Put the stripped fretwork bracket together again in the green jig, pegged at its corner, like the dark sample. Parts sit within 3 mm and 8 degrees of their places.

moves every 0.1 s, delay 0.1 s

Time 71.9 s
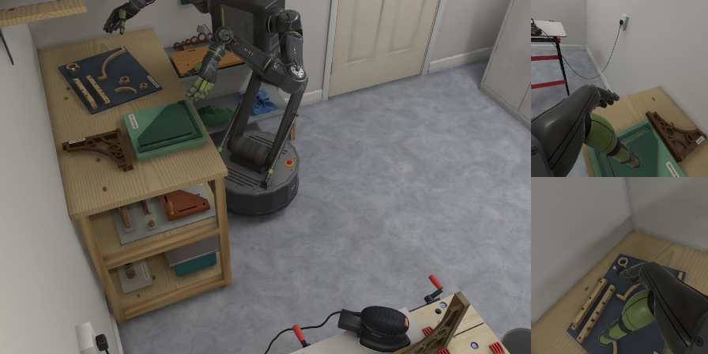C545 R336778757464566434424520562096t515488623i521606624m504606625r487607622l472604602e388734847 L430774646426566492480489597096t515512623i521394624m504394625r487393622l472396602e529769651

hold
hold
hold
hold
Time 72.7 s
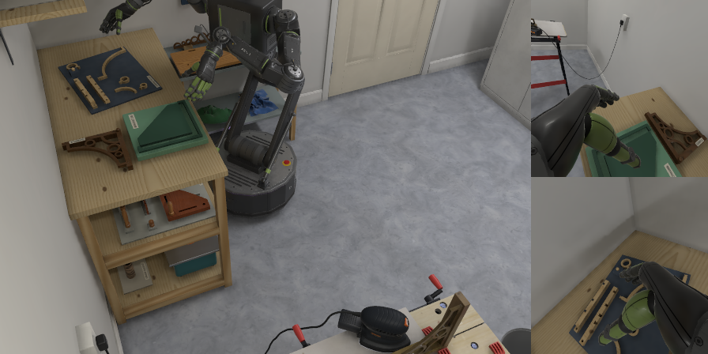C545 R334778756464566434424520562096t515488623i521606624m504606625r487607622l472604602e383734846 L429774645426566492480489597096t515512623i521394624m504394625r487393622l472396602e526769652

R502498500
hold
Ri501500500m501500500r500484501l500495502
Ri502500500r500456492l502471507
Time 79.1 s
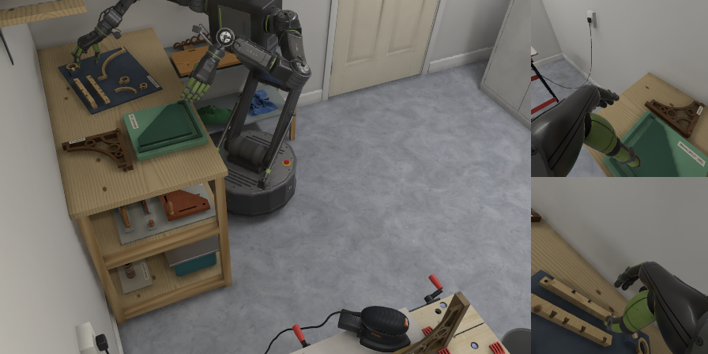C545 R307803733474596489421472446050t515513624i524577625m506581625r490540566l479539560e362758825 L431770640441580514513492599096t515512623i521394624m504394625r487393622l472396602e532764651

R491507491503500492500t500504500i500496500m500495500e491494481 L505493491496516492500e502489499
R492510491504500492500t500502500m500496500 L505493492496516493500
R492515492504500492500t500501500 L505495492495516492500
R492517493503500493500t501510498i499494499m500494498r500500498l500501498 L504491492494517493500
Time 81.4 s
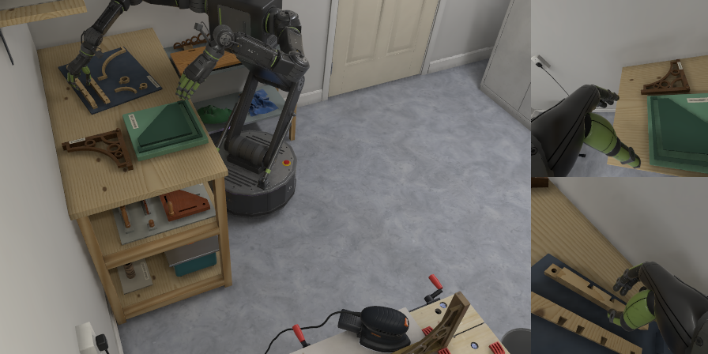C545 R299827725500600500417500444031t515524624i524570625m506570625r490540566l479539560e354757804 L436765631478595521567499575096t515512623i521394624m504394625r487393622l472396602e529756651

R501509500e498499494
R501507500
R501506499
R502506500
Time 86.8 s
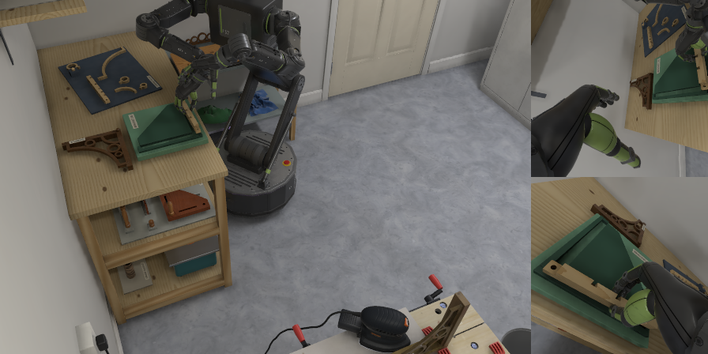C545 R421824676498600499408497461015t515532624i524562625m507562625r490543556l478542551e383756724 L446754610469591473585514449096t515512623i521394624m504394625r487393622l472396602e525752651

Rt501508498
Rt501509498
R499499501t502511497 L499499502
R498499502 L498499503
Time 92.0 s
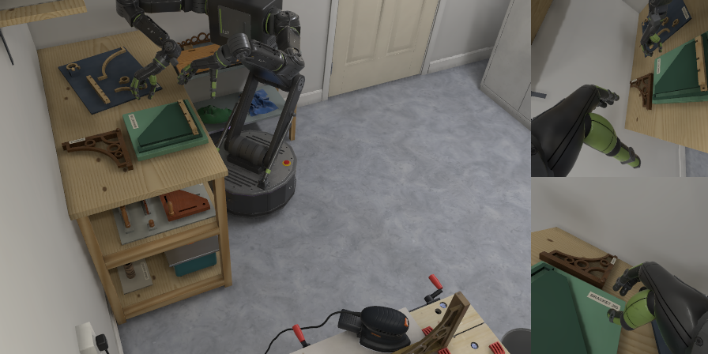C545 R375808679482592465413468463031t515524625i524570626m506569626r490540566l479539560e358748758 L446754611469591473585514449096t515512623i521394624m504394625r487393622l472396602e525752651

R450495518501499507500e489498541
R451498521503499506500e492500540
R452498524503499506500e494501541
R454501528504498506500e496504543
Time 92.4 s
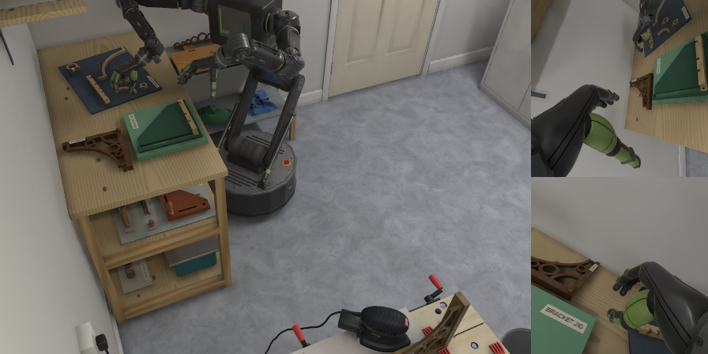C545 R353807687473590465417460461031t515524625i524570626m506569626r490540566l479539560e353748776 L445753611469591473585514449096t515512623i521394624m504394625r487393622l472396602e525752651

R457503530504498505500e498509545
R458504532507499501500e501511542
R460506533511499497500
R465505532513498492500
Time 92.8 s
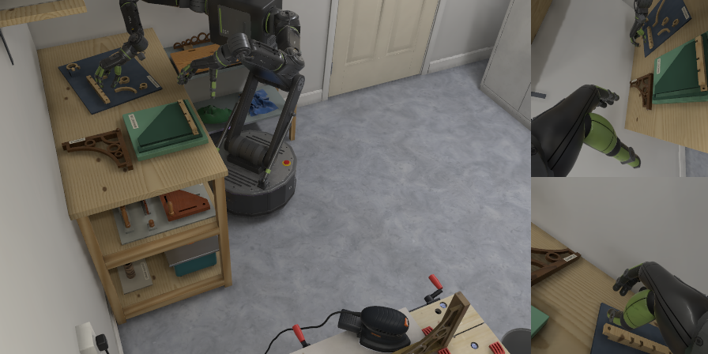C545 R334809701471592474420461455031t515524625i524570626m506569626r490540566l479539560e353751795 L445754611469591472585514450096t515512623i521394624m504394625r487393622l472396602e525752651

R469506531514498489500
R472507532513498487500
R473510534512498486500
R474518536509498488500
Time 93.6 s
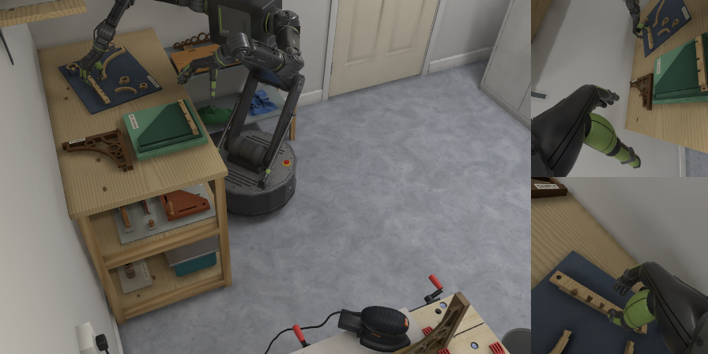C545 R313825729500600499417500444031t515524625i524570626m506569626r490540566l479539560e356755813 L445753611469591472585514449096t515512623i521394624m504394625r487393622l472396602e525752651

hold
hold
hold
hold
hold
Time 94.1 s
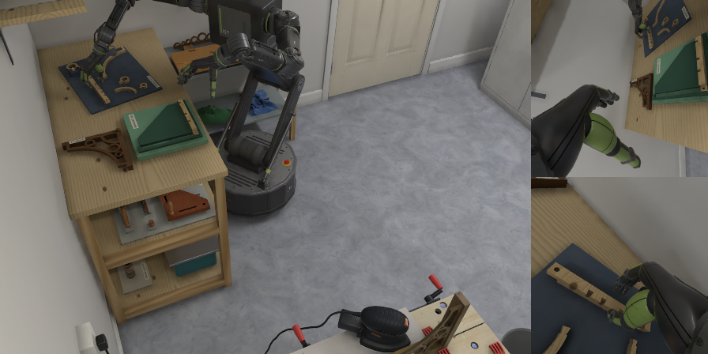C545 R312827730500600500417500444031t515524625i524570626m506569626r490540566l479539560e356755813 L445753611469591472585514449096t515512623i521394624m504394625r487393622l472396602e525752651

hold
R502498500
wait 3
R502503500
R502507500
R501509500
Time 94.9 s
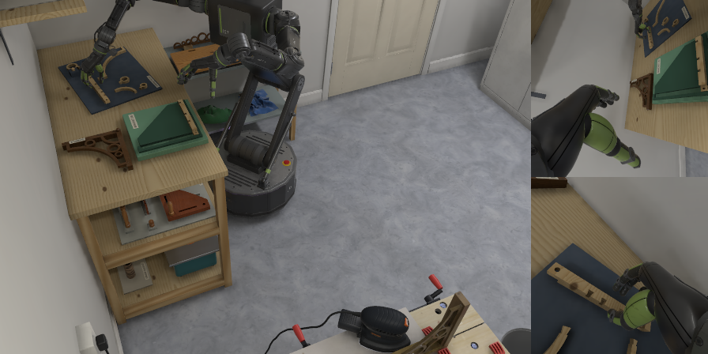C545 R312828730500600500417500444031t515524625i524570626m506569626r490540566l479539560e356755813 L445753611469591472585514449096t515512623i521394624m504394625r487393622l472396602e525752651

R501507500
R501506501
R501505501
R501502500
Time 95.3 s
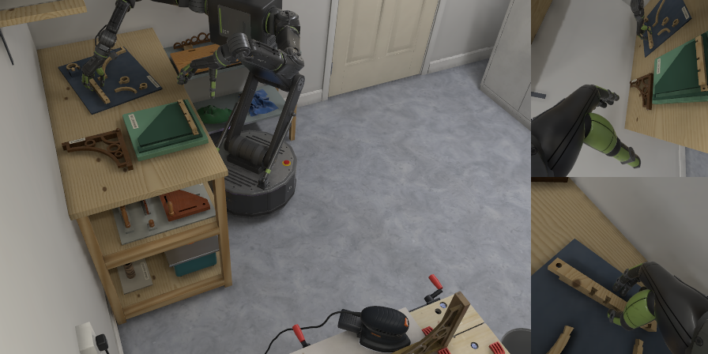C545 R312832730500600500417500444031t515524625i524570626m506569626r490540566l479539560e356756812 L445753611469591472585514449096t515512623i521394624m504394625r487393622l472396602e525752651

hold
hold
hold
Rt500506500i500494500m500494500
hold
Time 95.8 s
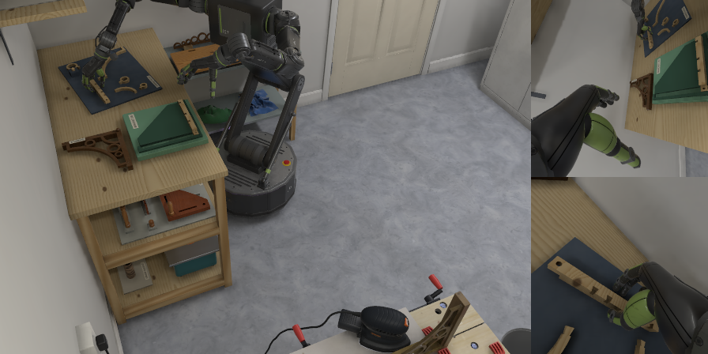C545 R312833730500600500417500444031t515524625i524570626m506569626r490540566l479539560e356756812 L445753611469591472585514449096t515512623i521394624m504394625r487393622l472396602e525752651

Rt500506500i500494500m500494500
Rt500502499i500498499m500499499
Rt501510497i499495498m500495498r500500499l500500499
Rt502518494i498491497m500491496r500500497l500500497
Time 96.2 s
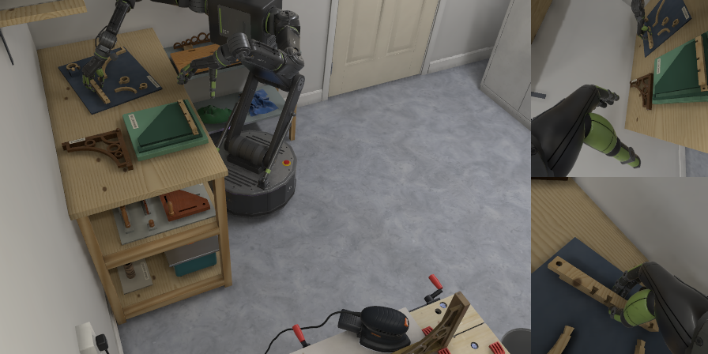C545 R312833730500600500417500444019t515529624i524564625m506564625r490540566l479539560e356756812 L445753611469591472585514449096t515512623i521394624m504394625r487393622l472396602e525752651

Rt503526490i498487496m500487495l501500497
Rt503530488i498484495m499485494r500500497
Rt503528488i498485495m499486494r500500497l501501497
Rt503527489i498486495m499487494
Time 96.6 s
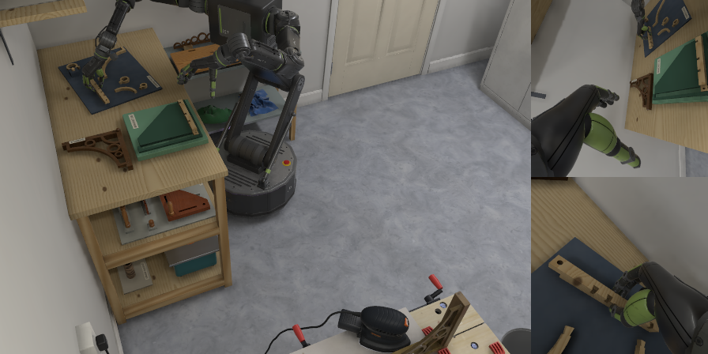C545 R312833730500600500417500444014t515532624i524562625m506562625r490540563l479539557e356756812 L445753611469591472585514449096t515512623i521394624m504394625r487393622l472396602e525752651

Rt502523491i498489496m500489495r500500497
Rt501519493i498491497m499491496r500501497l500500498
Rt501516495i499493498m499493497l500500498
R502495500t501512497i499494499m499494498r500501497l500500498
R502488500t501510497i500495499m500495498l500501498
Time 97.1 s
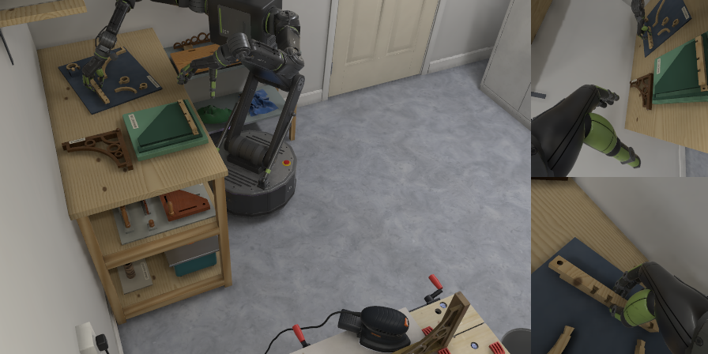C545 R312833730500600500417500444015t515532624i523562625m506562625r490540559l479540553e356756812 L445753611469591472585514449096t515512623i521394624m504394625r487393622l472396602e525752651

R503477498500499501500t501510497r500501498
R505467493500498501500t500508497i499496498m500496498
R511464483500495500500t500507498r500501499l500501499
R519468470500490500500t500508498r499502499
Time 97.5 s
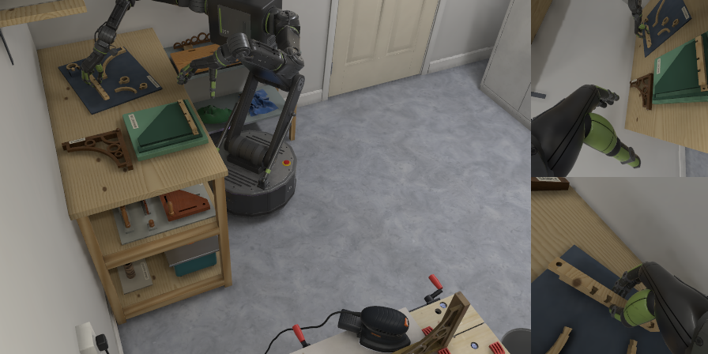C545 R313825728499600500418499443016t515531624i524562625m506562625r490541557l479541551e356755813 L445753611469591472585514449096t515512623i521394624m504394625r487393622l472396602e525752651

R525476460500487500500t501513497i499494499m500494498l500501500
R529484455500485500500t502520493i499491497m500491496e493488469
R532490455500484500500t502521493e494487467
R532492457499484500500t502519494i499490497m499490496e496488467
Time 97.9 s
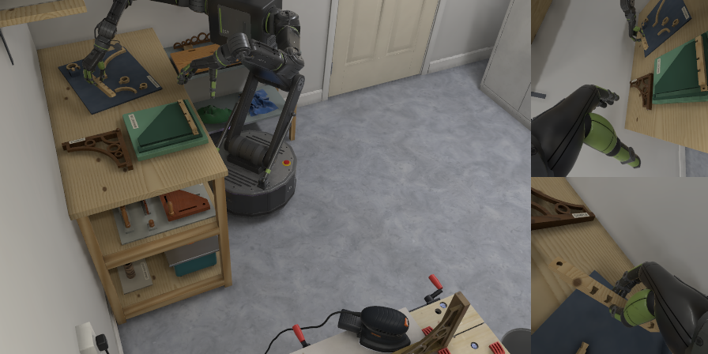C545 R323814712500600500430499429015t515532624i523562625m506562625r490543556l478542551e354751804 L445753611469591472585514449096t515512623i521394624m504394625r487393622l472396602e525752651

R533494458499485500500t501516495i499491498m499491497e497492466
R534494458500485500500i499492498e498495463
R536495458499484500500t501514496i499493498m500492497e500494463
R537497459499484500500t501512497i499494498m500494498
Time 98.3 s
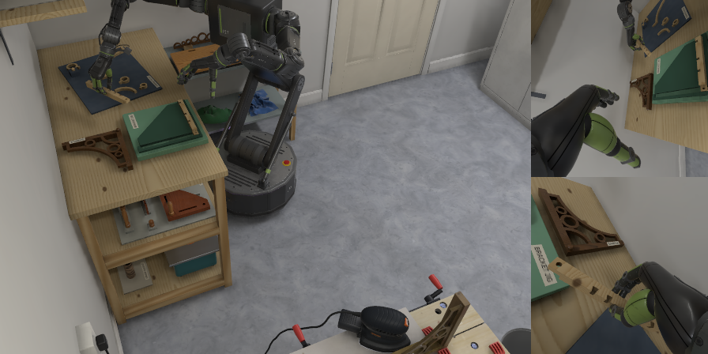C545 R336812694500600499448499415015t515532624i524562625m506562625r490543556l478542551e353747790 L445753611469591472585514449096t515512623i521394624m504394625r487393622l472396602e525752651

R538497460499484500500t501510498i499495499
R539497461499484500500t501508498i500496499m499495498
R539498463499483500500t501507498i500497499m499496498
R540499464499483500500t500505499i500498499m499497499r500500501e509499462
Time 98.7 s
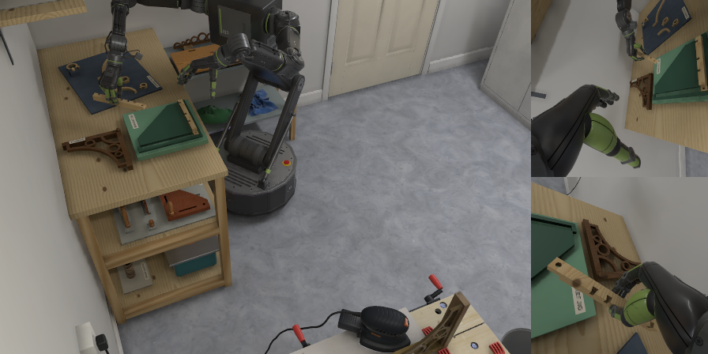C545 R352811675500600499470499405016t515531625i524562626m507562625r490543556l478542551e354746774 L445753611469591472585514449096t515512623i521394624m504394625r487393622l472396602e525752651

R541500465499484500500t500504499m500498499r500499502l501499502e511500462
R543501466499484501500r500499503e513504461
R543503467499483500500r500499503l501499503e515507462
R544502468499483500500t500506498
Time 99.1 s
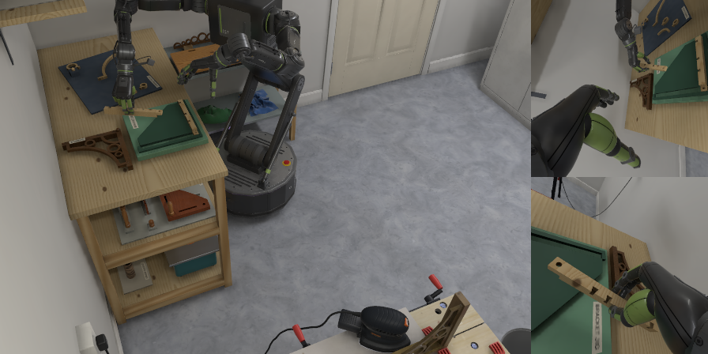C545 R370812660500600498495498400017t515530625i524562625m506562625r490542558l478541553e358747758 L445754611469591472585514450096t515512623i521394624m504394625r487393622l472396602e525752651

R544503470499484500500l500500501
R545504471499484500500t500508498i499497499m500496499r500500499l500500499
R545508473499484500500t501510498i499495499m500495498
R546511475499484500500t501513496i499494498m500493497r500501498l500501498e525518467
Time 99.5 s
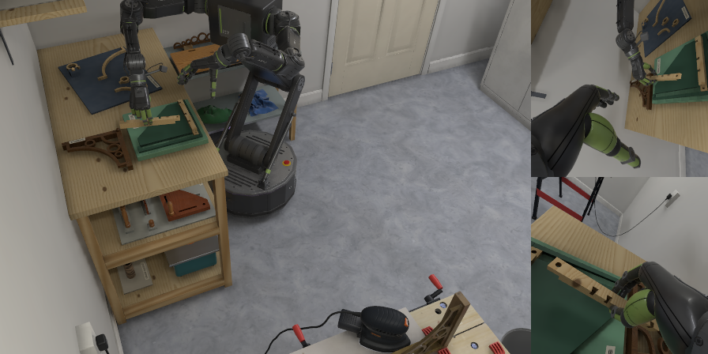C545 R389814646500600498520498402016t515531624i524562625m506562625r490542560l478541554e366751743 L445753611469591472585514450096t515512623i521394624m504394625r487393622l472396602e525752651

R538516481499487500500r500501498l500501498e523518473
R524520488499492500500t501511497m499494498r500501498e517517483
R511518496500496499500t501510498i499495499r500501498
Rt501511497
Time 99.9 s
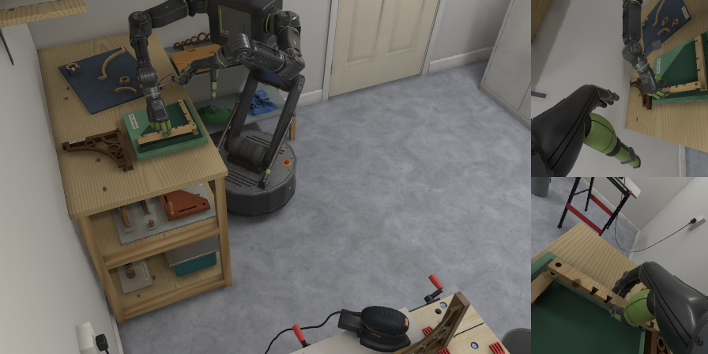C545 R404821636500600497538497408015t515531624i524562625m507562625r490543557l478542552e375759731 L446754611469591473585514450096t515512623i521394624m504394625r487393622l472396602e525752651

R500500502499500500500
Rt501509497m500496498l500500499
Rt501507498i500496499
R499500501501500499500t501505499i500497499m500497499r500499501l501500501
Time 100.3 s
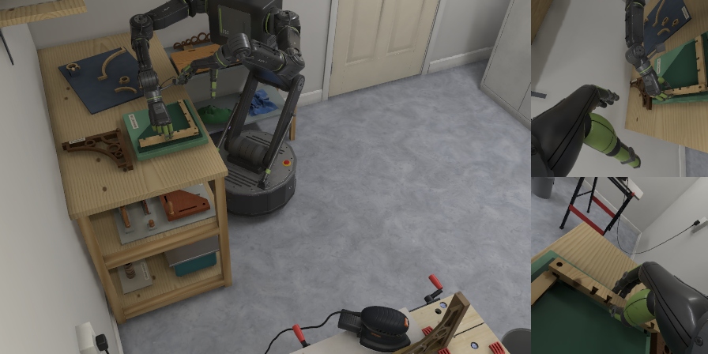C545 R405823636501600497539497408016t515531624i523562626m506562625r490543556l478542551e376760731 L445753611469591473585514449096t515512623i521394624m504394625r487393622l472396602e525752651

R499501501502500498500t501506499r500499502l501499502
R500502501t501508498
R500502501
R500502503t500507498
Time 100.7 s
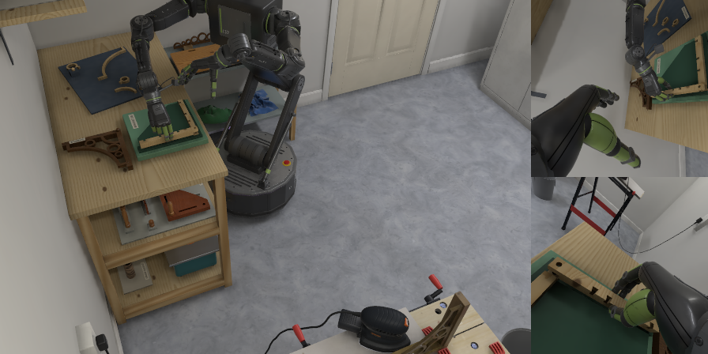C545 R405824636503600499539498408016t515530625i524562625m506562625r490542558l478541552e377761730 L446754611469591473585514450096t515512623i521394624m504394625r487393622l472396602e525752651

R500501505
R500500505
R500500502
R500501501t501508498m500496498
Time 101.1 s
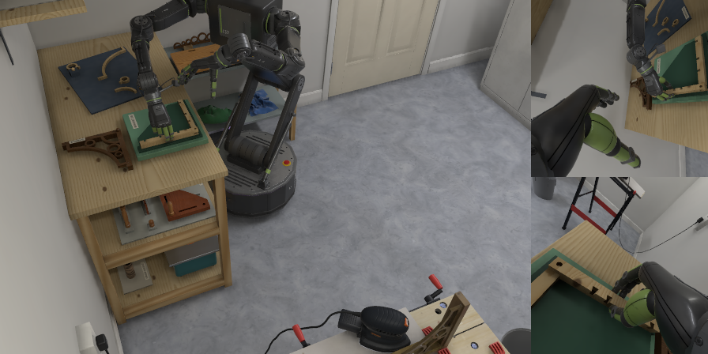C545 R405826637503600499539498408016t515531624i524562625m506562626r490542558l478541553e376762731 L446754611469591473585514449096t515512623i521394624m504394625r487393622l472396602e525752651

hold
Ri500496499r500500499l500501499
hold
Rt501509498
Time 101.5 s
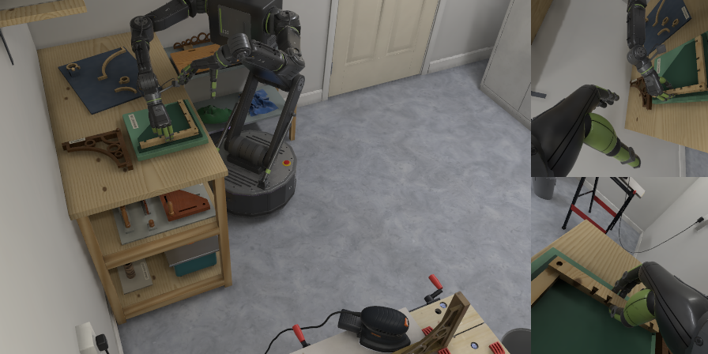C545 R405826637503600499539498408016t515531624i524562625m506562625r490542558l478541553e376762731 L446754611469591473585514449096t515512623i521394624m504394625r487393622l472396602e525752651

Ri499496499r500501499
hold
R500499503t501508498
hold
Rt501507498i500497499
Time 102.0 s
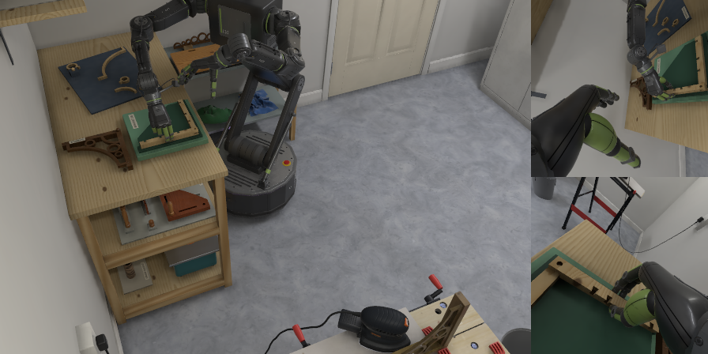C545 R405826637503600499539498408016t515531624i524562625m506562625r490543557l478542552e376762731 L446754611469591473585514449096t515512623i521394624m504394625r487393622l472396602e525752651

Rr500499500
Rr500499501l501500501
R500499502i499496499
R500502502501500501500t501509498l501500500
R500505501501500502500t501510498i499495499m500495499r500501499l500500499
R501504501m500495498
R501500501500500501500t501509498
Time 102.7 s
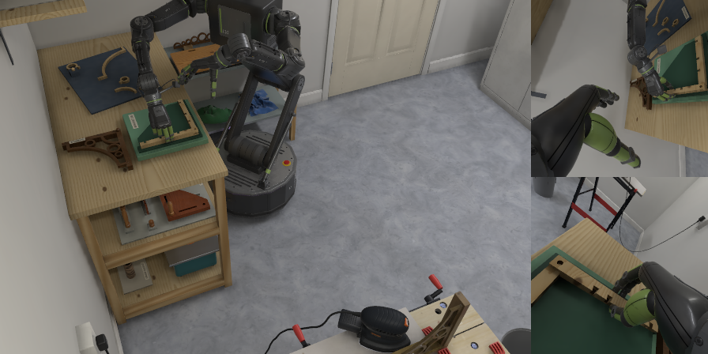C545 R405828637501600500539499408016t515531624i524562626m506562625r490542558l479541552e376762730 L446754611469591473585514449096t515512623i521394624m504394625r487393622l472396602e525752651

Rt501507498i499496498m500496498
Rt501505499i500497499m500497499
R500500502t500504499i500498499m500498499r500499501l500500501
Rt500501500i500499500m500499500r500500501
Rt500499500i500501500m500501500r500501500l500500499
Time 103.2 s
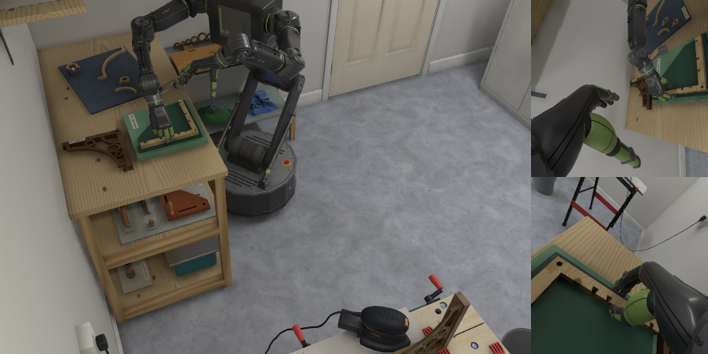C545 R405828637500600500539500408016t515531625i524562625m507562625r490543557l478541552e377762730 L446754611469591473585514450096t515512623i521394624m504394625r487393622l472396602e525752651

Rt500497500i500503500m500503500r500501499l500500499
Rt500495500i500505500m500505500r500500499
Rt500495500
Rt500495500
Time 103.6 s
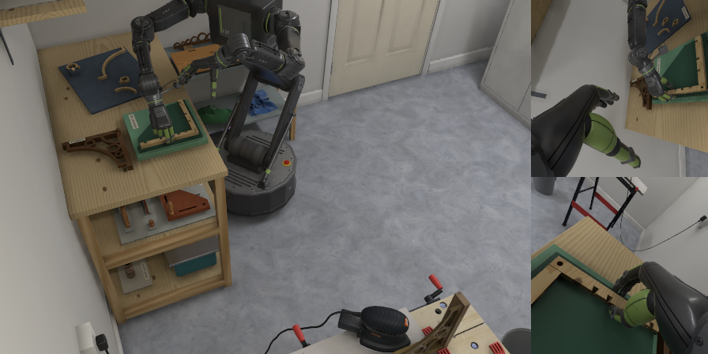C545 R405828637500600500539500408022t515529624i524566625m507566626r490543557l478541551e377762730 L446754611469591473585514449096t515512623i521394624m504394625r487393622l472396602e525752651

Rt500495500
hold
Rt500496501
R499498501
R499492501
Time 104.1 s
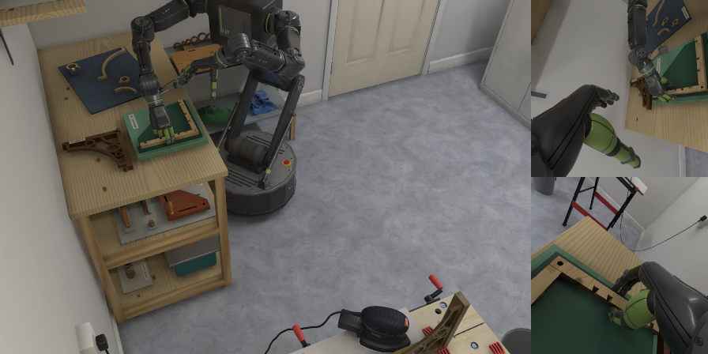C545 R405828637500600500539500408027t515526624i524568626m507568626r490543557l478541551e377762730 L446754611469591473585514450096t515512623i521394624m504394625r487393622l472396602e525752651

R500484501
R500479501t500501500r500499502l501499503
R500480502t500503500r500497504
R500488502r500498506l501498506
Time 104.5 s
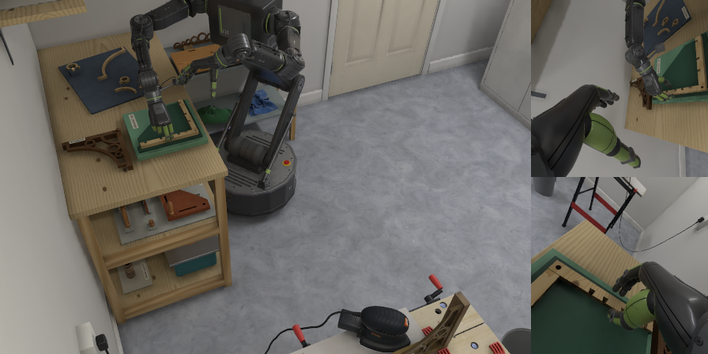C545 R405823637500600500539500408030t515523625i524568626m507568626r490543557l478541551e376760731 L446754611469591473585514449096t515512623i521394624m504394625r487393622l472396602e525752651

R500495501r499500504
Rr500500504l500500503
Rr500500502l500500502
Rr500500502
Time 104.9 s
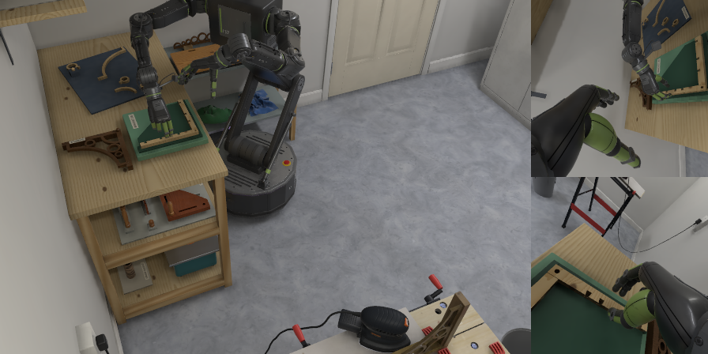C545 R405820637500600500539500408027t515526625i524568626m507568626r490541563l479539557e376759731 L446754611469591473585514450096t515512623i521394624m504394625r487393622l472396602e525752651

Rt500496500i499505501m499496497r500499501
Rt500485501i497518502m498484486r500499501
Rt500472500i494530500m499478469r500499501
R500499502t501468498i495528498m500481459r500500501l500500501
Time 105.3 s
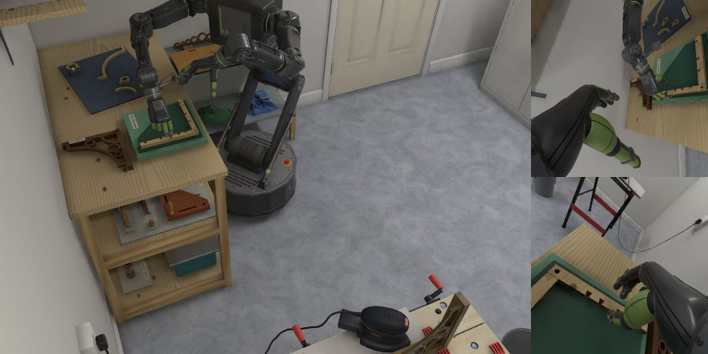C545 R405820637500600500539500408035t515518626i523579627m505557617r490540565l478539558e376759731 L446754611469591473585514449096t515512623i521394624m504394625r487393622l472396602e525752651

Rt500475497i494521496m501491465
Rm501497482
Rm501499494
Rm500500496
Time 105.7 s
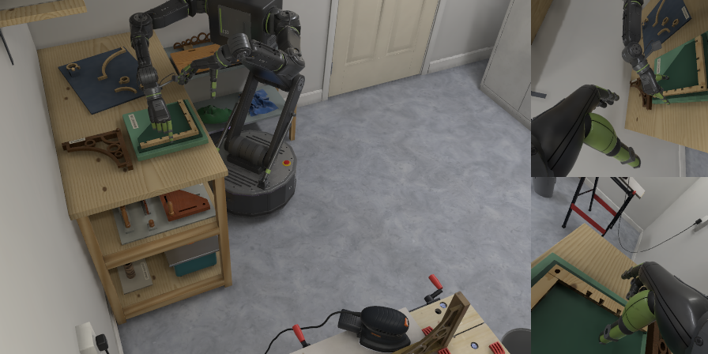C545 R405820637500600500539500408071t515488623i516605624m506543578r490540566l478539559e376759731 L446754611469591473585514449096t515512623i521394624m504394625r487393622l472396602e525752651

Rm500501497
hold
R498497502t500505502i499490502
R487491504499501500500t500512501i499483499e495494504
